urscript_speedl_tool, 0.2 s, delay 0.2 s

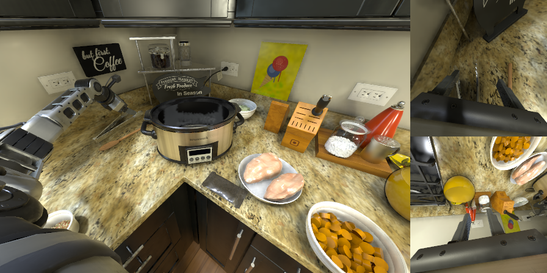R 464 152 64, 15 71 69, -98 0 21, 36. L -381 331 659, 12 70 70, 74 41 -53, 85. Base. Head 28 38. Camera 437, 0 62 79, 100 0 0

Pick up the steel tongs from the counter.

speedl(in_tool([0.000, 0.000, 0.000, 0.00, 0.00, 0.00]), a=5) # right
rq_move(172) # right
speedl(in_tool([-0.055, -0.056, -0.012, 0.04, -0.04, -0.56]), a=5) # left
rq_move(59) # left
set_base([0.000, 0.000, 0.00])
set_head([0.00, 0.00])
